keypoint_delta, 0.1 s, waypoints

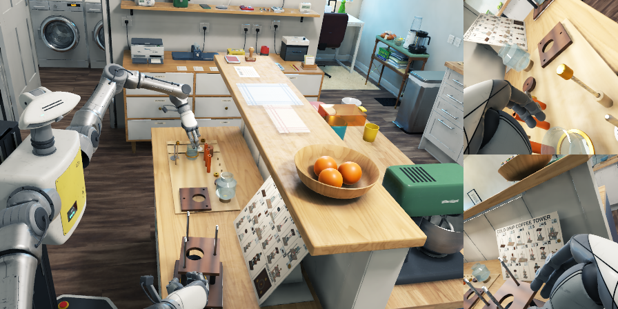R -57 798 722, -27 50 82, 95 0 31, 19, tips 16 33 134, 25 69 135, 6 68 135, -11 69 131. L -117 983 1783, 24 97 11, -42 0 91, 74, tips 11 -6 134, 26 -96 136, 7 -95 135, -11 -43 71. Base. Camera 1888, 4 50 86, 100 -8 0

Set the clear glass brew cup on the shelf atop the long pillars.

R499499500498502498506502500t500500500i500500500m500500500r500500500 L501500497501500497497500505t500500500i500500500m500500500r500500499 B500500499
